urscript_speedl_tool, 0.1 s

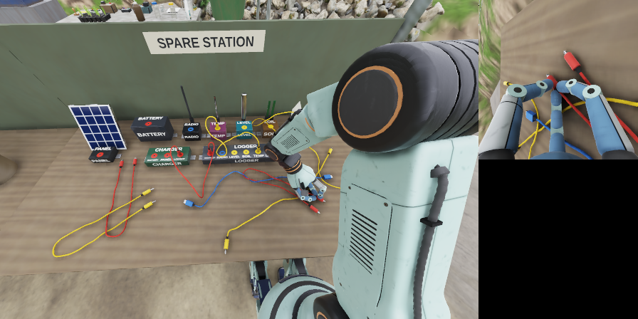R 283 567 240, 62 69 -37, -60 72 35, 8, tips 0 -18 147, 8 1 143, -9 1 144. Base. Head -3 54. Camera 581, 0 81 58, 100 0 0

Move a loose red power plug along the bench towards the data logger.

speedl(in_tool([-0.015, -0.045, -0.053, -0.04, -0.18, -0.07]), a=5)
rq_move(255)
set_thumb([0.000, 0.000, 0.000])
set_index([0.000, 0.000, 0.000])
set_middle([0.000, 0.000, 0.000])
set_base([0.000, 0.000, 0.00])
set_head([0.00, 0.00])
